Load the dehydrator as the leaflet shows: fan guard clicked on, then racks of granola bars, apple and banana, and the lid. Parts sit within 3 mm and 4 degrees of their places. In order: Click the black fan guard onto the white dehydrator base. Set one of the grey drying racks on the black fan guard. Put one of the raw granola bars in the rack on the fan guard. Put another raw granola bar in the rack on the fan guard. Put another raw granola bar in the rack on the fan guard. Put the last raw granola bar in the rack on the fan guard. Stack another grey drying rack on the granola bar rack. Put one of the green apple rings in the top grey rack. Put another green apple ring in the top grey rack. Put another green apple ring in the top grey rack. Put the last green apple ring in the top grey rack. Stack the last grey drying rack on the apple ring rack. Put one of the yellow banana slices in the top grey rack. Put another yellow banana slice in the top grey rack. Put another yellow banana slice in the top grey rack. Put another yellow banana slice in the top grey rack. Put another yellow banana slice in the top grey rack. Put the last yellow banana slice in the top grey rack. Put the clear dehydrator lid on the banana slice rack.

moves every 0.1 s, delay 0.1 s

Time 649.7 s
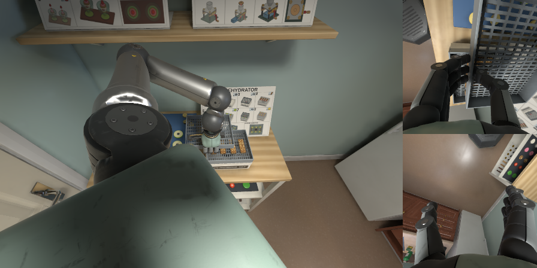C552 R630583231500600499447500585126t500425645i523574647m500574647r477574647e602499162 L510654348500598519496481598000t500509644i523494646m500493646r477493646e448562365 E558552

L524502491e537500507
L535505485i500518492e555499507
L540505483e562493505
L537505484e556491501
L528506487501500500500e545492498
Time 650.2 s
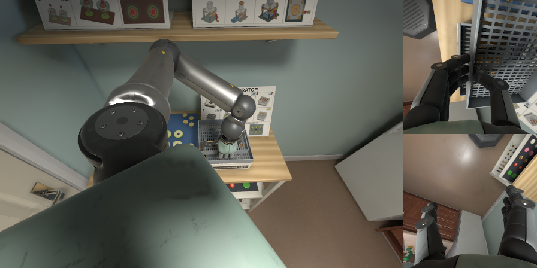C552 R630583231500600499447500585126t500425645i523574647m500574647r477574647e602499162 L527656342500598520496480598000t500509644i523493646m500493646r477493646e472560369 E558552

L518507489e534491498
L509504493e521493498
Le509499498
hold
L499499500
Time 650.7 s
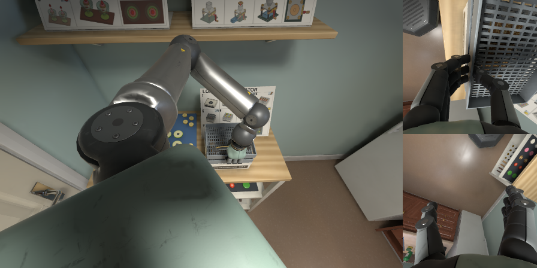C552 R630583231500600499447500585126t500425645i523574647m500574647r477574647e602499162 L534659339499598520496480598000t500509645i523494647m500493646r477493646e487557368 E558552

hold
L499502500499499500500
L498506502497499501500
L498507502
L499506501499499500500
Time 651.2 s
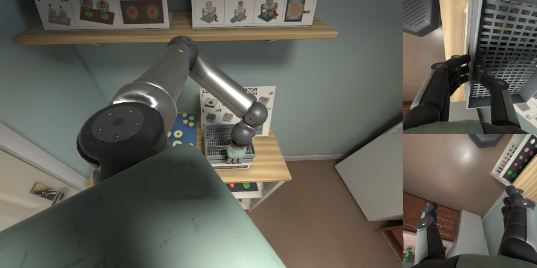C552 R630583231499600499447500585126t500425645i523574647m500574647r477574647e602499162 L534661340498599517495483598000t500509645i523494647m500493646r477493646e485557368 E558552

L500504500
L500502499
L501501499
L501500499500500500500
L500500499499500500500
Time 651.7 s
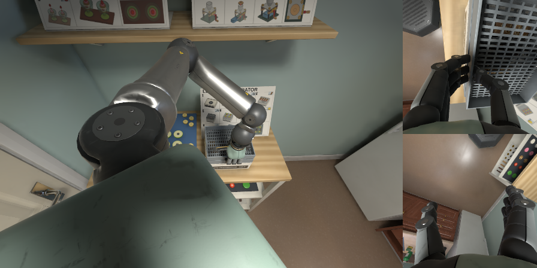C552 R630583231500600499447500585126t500425645i523574647m500574647r477574647e602499162 L534664340498599516495484599000t500509645i523494647m500493646r477493646e485559368 E558552

L499500498498500499500
L498499498498500499500
L498499498498501500500
L499499498498500500500
hold
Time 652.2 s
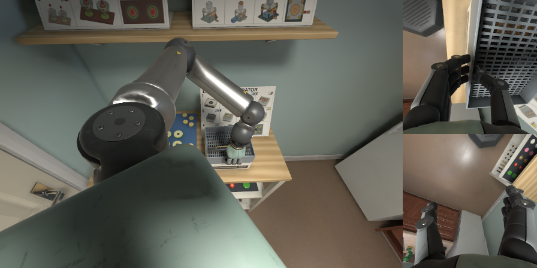C552 R630583231500600499447500585126t500425645i523574647m500574647r477574647e602499162 L534664339499599511495488599000t500509645i523494647m500493646r477493646e483559368 E558552

L500499499499500500500
hold
hold
hold
hold
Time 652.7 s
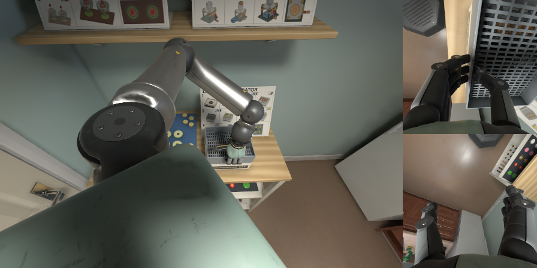C552 R630583231500600499447500585126t500425645i523574647m500574647r477574647e602499162 L535664339499600510495490599000t500509644i523494647m500493646r477493646e482559368 E558552

hold
L498499499
hold
hold
hold
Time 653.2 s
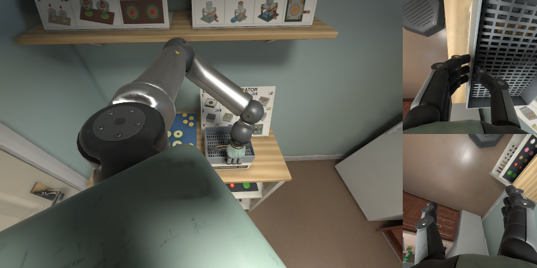C552 R630583231500600499447500585126t500425645i523574647m500574647r477574647e602499162 L534664339499600510495490599000t500509644i523494647m500493646r477493646e482559368 E558552

Lt500472483i500516493m500515493r500514494
L500499500t500477487i500513495m500512495r500511496
Lt500480490i500510496m500509496r500509497
Lt500486493i500507497m500507497r500506497
Lt500495498i500503499m500503499r500502499
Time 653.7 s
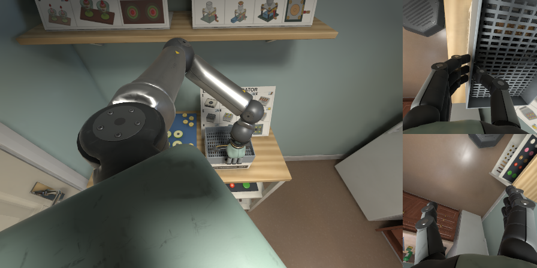C552 R630583231500600499447500585126t500425645i523574647m500574647r477574647e602499162 L534664339498600510495490599000t500509645i523493647m500493646r477493646e482559369 E558552

Lt500500499i500500499m500500499r500500499
Li500499500m500499500
Lt500500499r500499500
L499500499i500499500m500499500
Lt500502500i500497500m500497500r500497500
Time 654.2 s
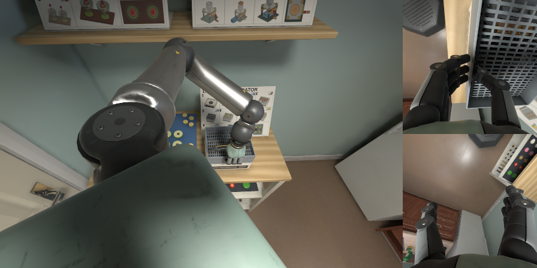C552 R630583231500600499447500585126t500425645i523574647m500574647r477574647e602499162 L534664339499599510495490599003t500512645i523492647m500491646r477491646e482559369 E558552

Lt500506500i500492500m500494500r500493500
Lt500506500i500494500
Lt500504500r500497501
L499497499t500501500
L499486499
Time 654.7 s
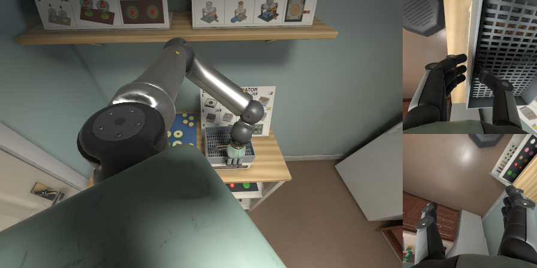C552 R630583231500600499447500585126t500425645i523574647m500574647r477574647e602499162 L534664339499599510495490599014t500517645i523485647m500486646r477485646e482559368 E558552

L496473501t500502500i500498500m500498500r500498500e495483501
L485465505500499500500t500505500i500495500m500494500r500495500e482475503
Re501499503 L473465510499497500500t500508500i500491500m500491500r500491500e464478502
L461476515498496500500t500511500i500489500m500489500r500489500
L452489520498495500500t500512500i500489500m500489501r500488500
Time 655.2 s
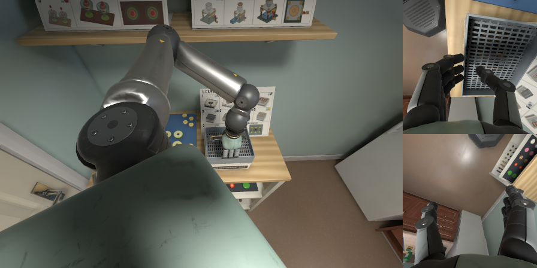C552 R630583231499600499447500585126t500425645i523574647m500574647r477574647e602499163 L526650343499600509492491599026t500522645i523479647m500479646r477479647e472551369 E558552

L449500521499494500500t500512500i500489500m500488501r500488500
L450506521499494500500t500512500i500488500m500488500r500488500
L451511520498495500500t500512500i500488500m500489500r500489500
L453513519499495500500
L452515519499494500500
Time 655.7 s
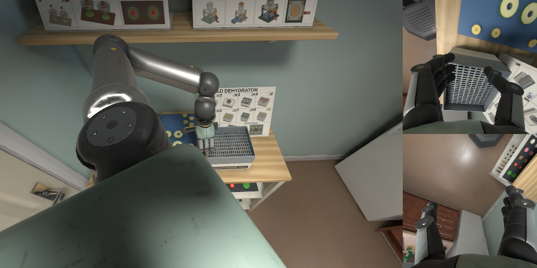C552 R630583231500600499447500585126t500425645i523574647m500574647r477574647e603499162 L500652353499600505482495598059t500539645i523462647m500462647r477462647e437554361 E558552

L453517519499494500500e457508472
L453519519499495500500e462508472
L455520518499495499500e470504474
L455522518499495500500e474502477
L456523518499495500500e481502481
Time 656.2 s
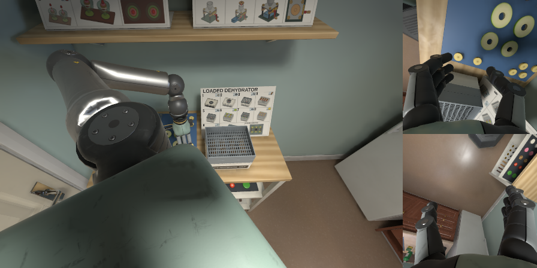C552 R630582231500600499447500585126t500425645i523574647m500574647r477574647e603499163 L474662364499600502472498596065t500542645i523459647m500460647r477460647e414557345 E558552

L456524517499495500500e485502484
L458525516500496499500
L461526515500496499500
L466526513500496500500
L476523509500497500500
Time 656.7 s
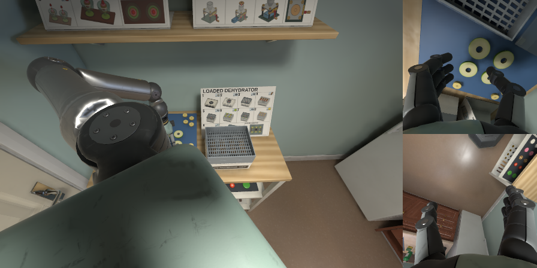C552 R630583231500600499447500585126t500425645i523574647m500574647r477574647e603499163 L452677373500600500463500593065t500542645i523459647m500460647r477459647e406558338 E558552

L486518505
L493510502
L498502499
hold
hold
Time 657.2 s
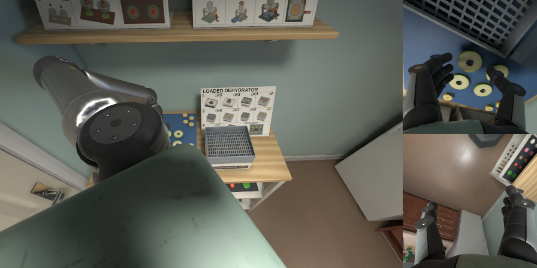C552 R630583231500600499447500585126t500425645i523574647m500574647r477574647e603499163 L446684376500600499462501592065t500542645i523459647m500460647r477459647e408558340 E558552

hold
hold
hold
L501499499
hold
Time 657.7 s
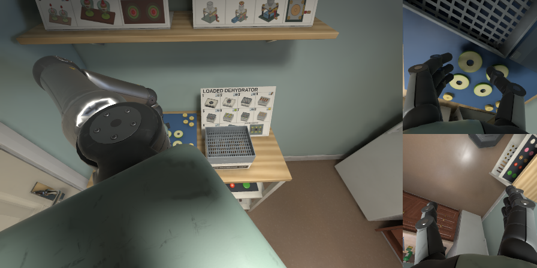C552 R630583231500600499447500585126t500425645i523574647m500574647r477574647e603499163 L446684376500600500462500592065t500542645i523459647m500460647r477459647e408558340 E558552

hold
hold
L500510499499500500500e511497512
L501519499e520496521
L501517499e518496518
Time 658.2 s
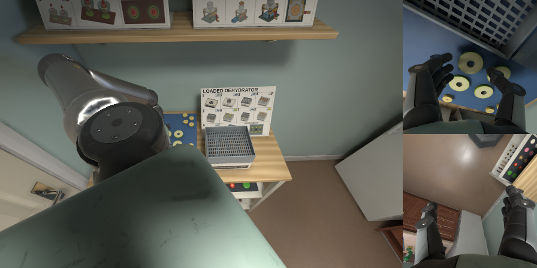C552 R630583231500600499447500585126t500425645i523574647m500574647r477574647e603499163 L447687376500600499462501592065t500542645i523459647m500460647r477459647e410558342 E558552

L500511499t500498500i500502500m500502500r500502500
L499505498500500499500t500495500i500505500m500505500r500505500
L499501498m500505500
Lt500495500i500508500m500505500r500505500e505498505
Lt500495500i500505500m500505500r500505500
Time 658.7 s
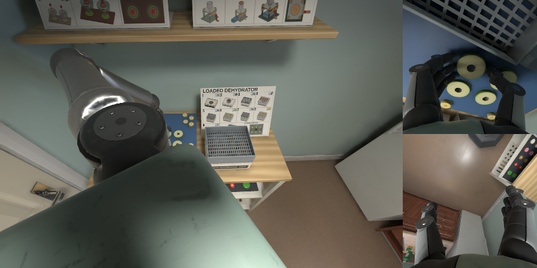C552 R630582231500600499447500585126t500425645i523574647m500574647r477574647e603499163 L447691376501600498461502592060t500541645i523461647m500463647r477463647e415557347 E558552

Lt500495500m500505500r500505500
Li500505500m500505500r500505500
hold
Lt500495500
Li500505500
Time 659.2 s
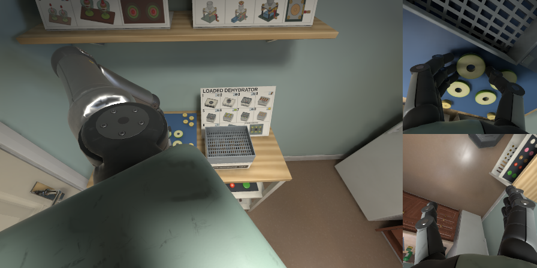C552 R630582231500600499447500585126t500425645i523574647m500574647r477574647e603499163 L447691376501600498461502592056t500540645i523462647m500466647r477470647e416556348 E558552

L498502499t500499500m500501500
Li500505500
hold
hold
Li500505500
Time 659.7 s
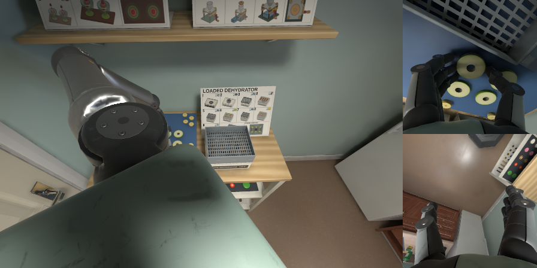C552 R630582231500600499447500585126t500425645i523574647m500574647r477574647e603499163 L447691376501600498461502592056t500540645i523463647m500467647r477470647e416556348 E558552

Li500501500r500501500
Lt500495499i500503499m500503499r500503499
hold
hold
L498501499
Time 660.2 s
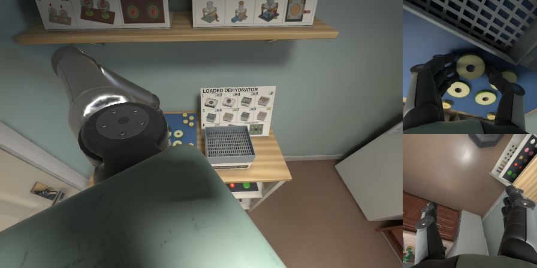C552 R630582231500600499447500585126t500425645i523574647m500574647r477574647e603499163 L447691376501600498461502592055t500539645i523465646m500466647r477472646e416556348 E558552

L498499499
hold
Li500501500m500505500r500501500
Lm500506500
hold
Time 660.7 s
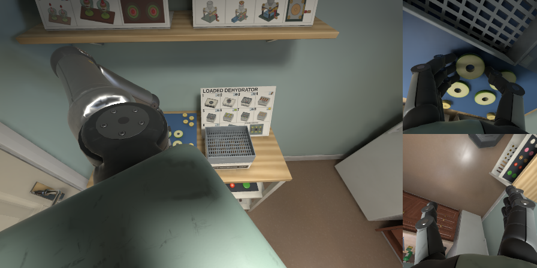C552 R630582231500600499447500585126t500425645i523574647m500574647r477574647e603499163 L447691376501600498462502592054t500538645i523466646m500466647r477473646e416556347 E558552

Li500501500m500505499
hold
hold
hold
L500498498m500504500
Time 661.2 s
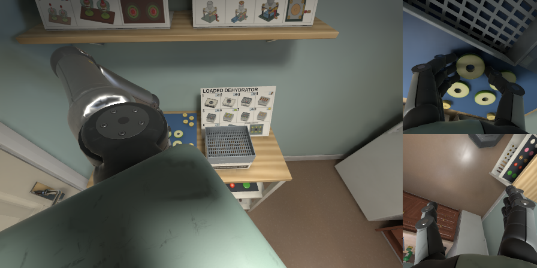C552 R630582231500600499447500585126t500425645i523574647m500574647r477574647e603499163 L447691376501600498462502592054t500538645i523467646m500466647r477474646e416556347 E558552

L501496498e503496504
L505488497500499500500t500498500i500499500
L512479494500496500500
L523473491500491500500
L533473488500487500500t500498500
